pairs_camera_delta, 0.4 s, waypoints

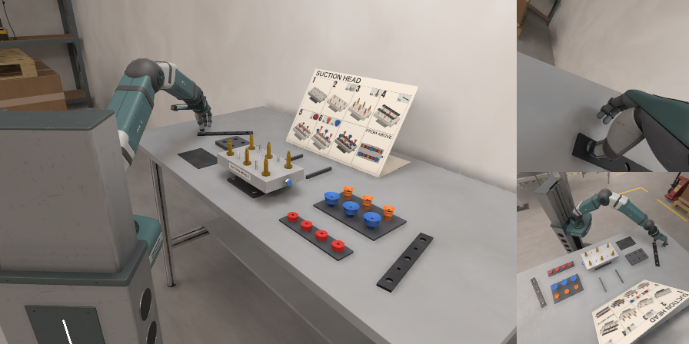R -223 -187 1539, 5 79 62, 18 -61 77, 44, tips 14 17 124, 24 76 125, 6 76 125. Base. Camera 511, -1 -90 -43

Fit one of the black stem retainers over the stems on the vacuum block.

position x=-35 y=-1 z=+7 rotation rx=+0.1 ry=-0.2 rz=-0.1 grip=+2 thumb thumb_x=+2 thumb_y=-1 thumb_z=+1 | base forward=+0 left=+0 turn_left=+0.0
